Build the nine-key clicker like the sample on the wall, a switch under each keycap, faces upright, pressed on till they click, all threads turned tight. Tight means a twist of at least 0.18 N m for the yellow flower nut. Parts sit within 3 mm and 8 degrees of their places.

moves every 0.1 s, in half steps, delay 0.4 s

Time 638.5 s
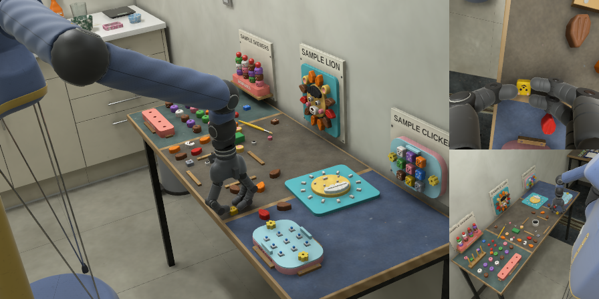C527 R479729609500600500584500554017t500479659i515519660m485519660e411584547

R509438479500482500500
R520448457500466500500
R532468428499446502500e486494491
R541486412499434502500e495494496
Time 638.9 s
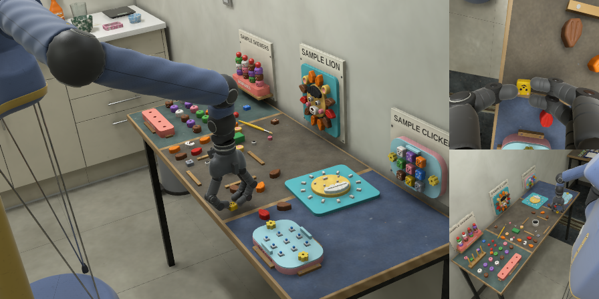C527 R479724609500600500584500554017t500479659i515519660m485519661e409584545

R544494407498430499500e498488499
R544496407498428499500e503484503
R543494409498428499500e511486506
R542498408498428499500
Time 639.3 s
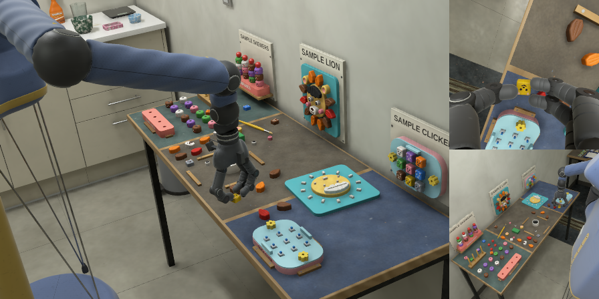C527 R485713597500600500562500579017t500479659i515519660m485519661e403582541

R543496409498428499500
R543492409498430499500
R536490427500442497500e527490514
R522490451498460499500e521502512
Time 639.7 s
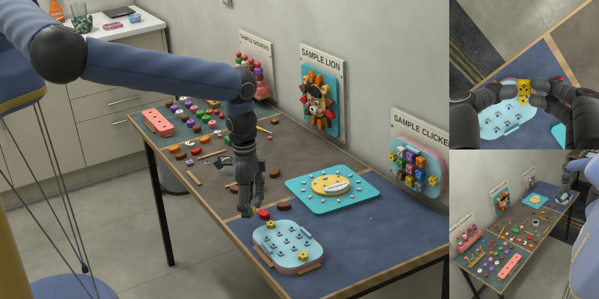C527 R494713579500600501519500598017t500479659i515519660m485519661e403580541

R510492475497478497500e516502508
R502494491
hold
hold
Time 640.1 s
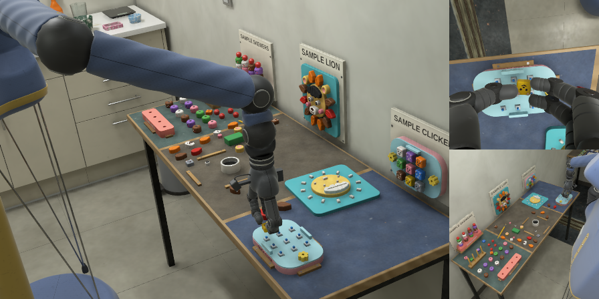C527 R504712560500600501469499595017t500479659i515519660m485519661e406576544

R497500500
R499512502
R499524502500498500500
R499528502
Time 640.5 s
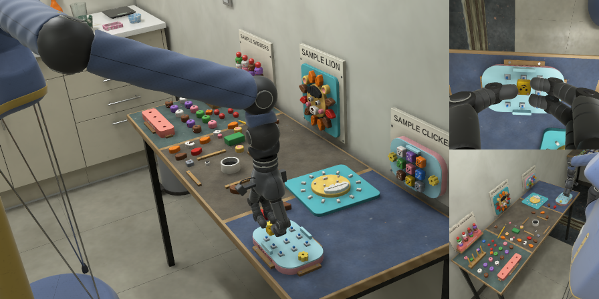C527 R505712556500600500459500591017t500479659i515519660m485519661e407576544

R499526502
R499520502
R497512500
R497508500
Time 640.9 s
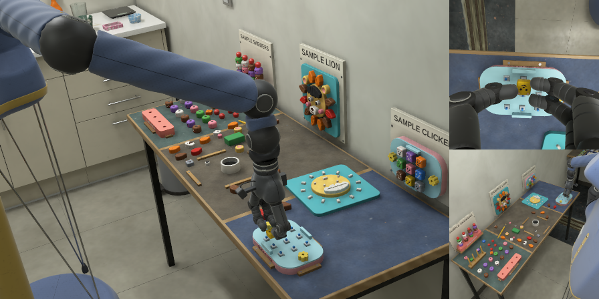C527 R505715556500600500459500591017t500479659i515519660m485519661e408576545

R497506500
R497504503
R497504503
hold
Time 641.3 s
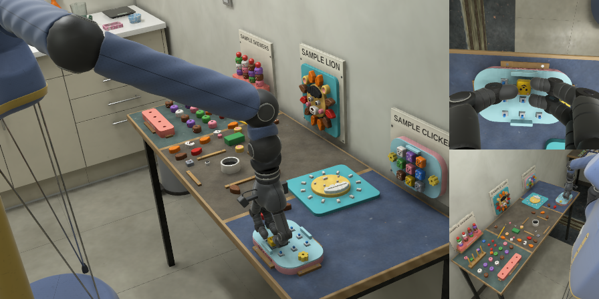C527 R506721556500600500459500591017t500479659i515519660m485519661e411577546

hold
Rt500505498i500496498m500496498
Rt500499500i500499500m500499500
Rt500498500i500501500m500502500
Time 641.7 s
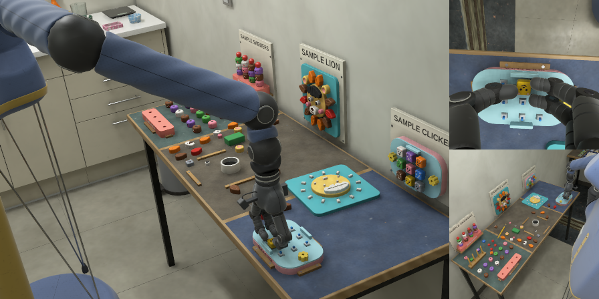C527 R505721556500600500459500591017t500479659i515519660m485519661e412577547

Rt500497500i500503500m500503500
R497498500
hold
R497494500t500501500i500501500m500501500
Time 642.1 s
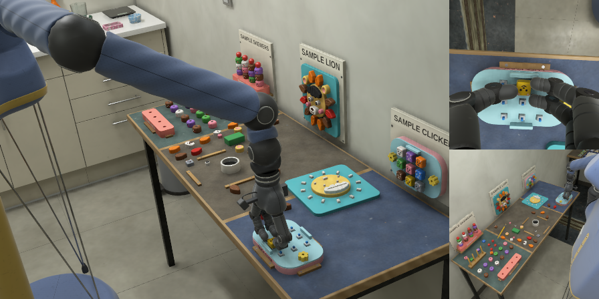C527 R506722556500600500459500591018t500478659i515519660m485519660e412577547

R496490502t500501500
R496486502
R497480500
R494480511506498502500e506508502
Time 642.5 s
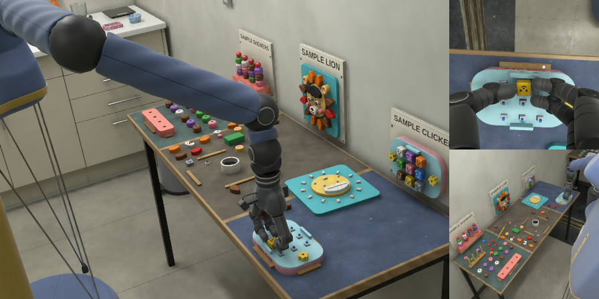C527 R506722556500600500459500591023t500476659i515521660m485521661e412577547

R482486529516498508500
R480494530516500508500
R489502517
R493512505503500503500
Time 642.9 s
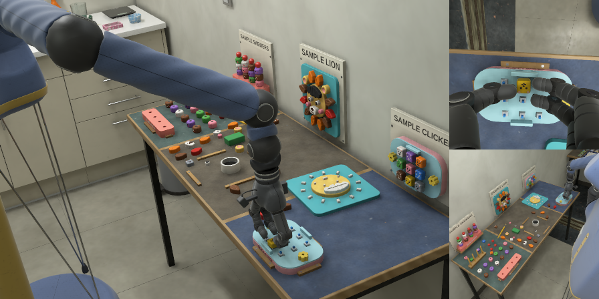C527 R505719557500600502458498591022t500477659i515522660m485522661e410577546

R497518497
R500524497
R500536497
R498538499t500496505
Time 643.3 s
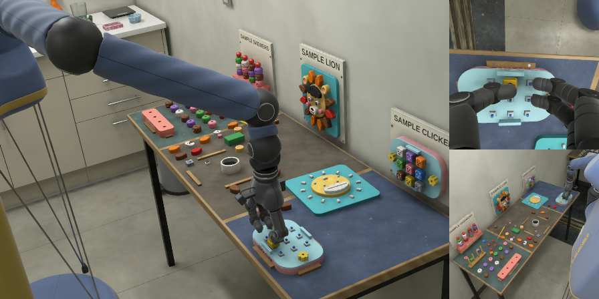C527 R503720561496599509458490590022t500477658i515522660m485522661e411578546

Rt500494509
Rt500492512
Rt500490513
R495528506t500488515
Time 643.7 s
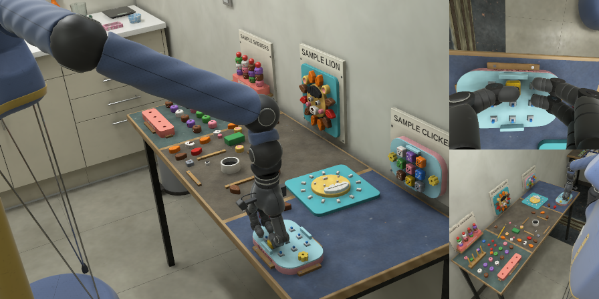C527 R503723560497600508458491591016t500483650i515522660m485522661e413578548

R495516506t500483515i500502500m500502500
R495492506t500480516
R496476505t500479515e500504497
R496466502t500480512e497504495
R494462511502500501500t500486507
